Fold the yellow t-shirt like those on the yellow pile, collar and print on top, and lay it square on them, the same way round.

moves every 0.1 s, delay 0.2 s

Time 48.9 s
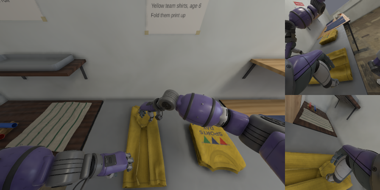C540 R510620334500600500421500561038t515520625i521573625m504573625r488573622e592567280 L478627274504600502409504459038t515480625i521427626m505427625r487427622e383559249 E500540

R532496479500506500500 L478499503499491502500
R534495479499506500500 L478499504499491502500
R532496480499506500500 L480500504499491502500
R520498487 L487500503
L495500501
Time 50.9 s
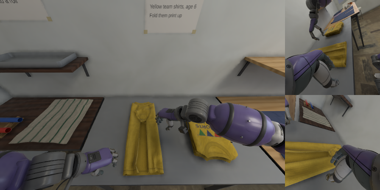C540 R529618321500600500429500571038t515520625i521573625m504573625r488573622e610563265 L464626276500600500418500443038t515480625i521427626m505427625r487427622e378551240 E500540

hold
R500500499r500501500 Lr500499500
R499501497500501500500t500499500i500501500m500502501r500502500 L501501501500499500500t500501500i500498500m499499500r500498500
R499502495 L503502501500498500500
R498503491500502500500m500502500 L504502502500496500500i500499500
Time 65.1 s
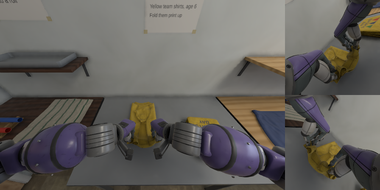C540 R517611305499600502464498593000t515537625i522552626m501552626r487547622e599579265 L487611305501600502464503407001t516465625i521449626m506449625r487453621e404576268 E500540

R500488521 L500488522
R500489521499500500500e496490513 L500489522e504490512
R500490523 L500490523500500501500e504490512
R500491524 L500491524
R500493523499500500500 L500492524499500500500
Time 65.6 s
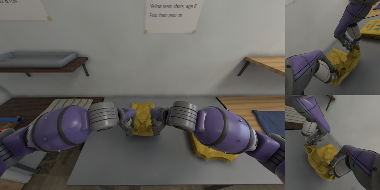C540 R517605317500600501464499593000t515537625i522552626m501552625r487547622e596574272 L487605317500600501463501407001t516465625i521449626m506449625r487453621e405570274 E500540

R500493523 L500493523
R500495524 L499495524
R500496524 L499496524
R500497524500500499500 L500497524499500501500
R500498524499500499500 L500498525
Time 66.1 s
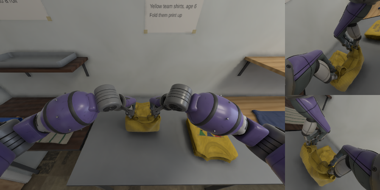C540 R517601330500600500464500593000t515537625i522552626m501551625r487547622e593572277 L487601330500600500463500407001t516465625i521449626m506449625r487453621e409568278 E500540

R500500524 L500500525
R500501524 L500501524500500500500
R500502523500500500500 L500502523
R500503523 L499503523500500500500e509495508
R500504523500500500500 L499504524e509495508
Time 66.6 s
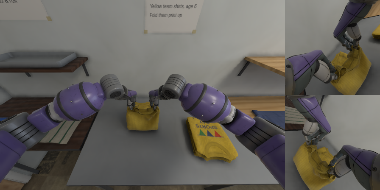C540 R517601343501600498464502593000t515537625i522552626m501551625r487547622e587570282 L487601343499600498463498407001t516465625i521449626m506449625r487453621e414566283 E500540

R500506522499500500500 L500506523499500500500
R500507521 L500507521
R500507521500500499500 L500507520
R500509520 L500509520500500501500
R500511518500499500500 L500511519
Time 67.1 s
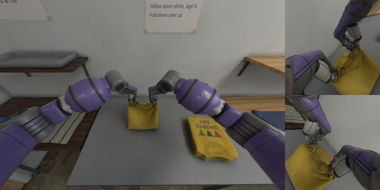C540 R517604355501600496463504593000t515537625i522552626m501551625r487547622e582569285 L487604355499600497463497407001t516465625i521449626m506449625r487453621e419565286 E500540

R501512518e490497506 L500512519500500500500
R500512517499500500500 L500513518499500500500
R500513516 L500513516
R499514515 L500514515
R500515514500500499500 L499515514
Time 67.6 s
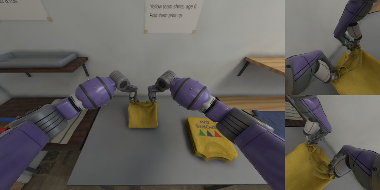C540 R517612365502600495463505593000t515537625i522552626m501551625r488547622e575568289 L487611366498600495463495407001t516465625i521449626m506449625r487453621e428566290 E500540

R500516513 L500516513500500501500
R500517512500500500500 L500517512499500501500
R500517510 L500517511
R500518509499500500500 L500518509
R500518507 L500517507500500500500
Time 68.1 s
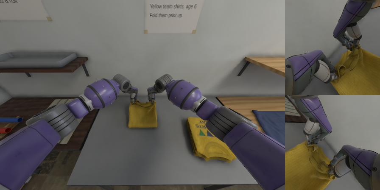C540 R517621372502600494463506593000t515537625i522552626m501551625r487547622e567569291 L487620373497600494463493407001t516465625i521449626m506449625r487453621e436567292 E500540

R500516506500500499500 L500517506
R500515504 L500515504
R500514503 L500514503499500501500
R500513502500500500500 L500513502
R501511502 L500511502
